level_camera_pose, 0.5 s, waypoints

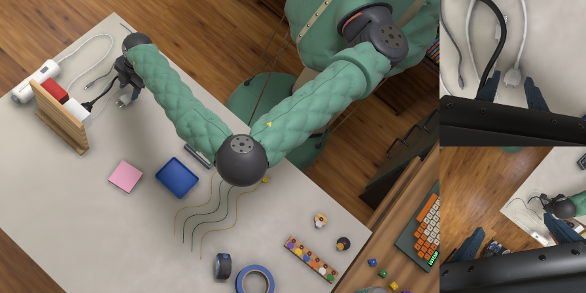R -16 939 954, 0 100 0, 24 0 -97, 110. L -71 1346 721, -12 98 -13, 73 0 -69, 45. Camera 1388, 15 92 37, 99 -16 0
R496735489500600500524500403110 L482836430488598487573500431045

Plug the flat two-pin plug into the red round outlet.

L482843429488598487573500431045
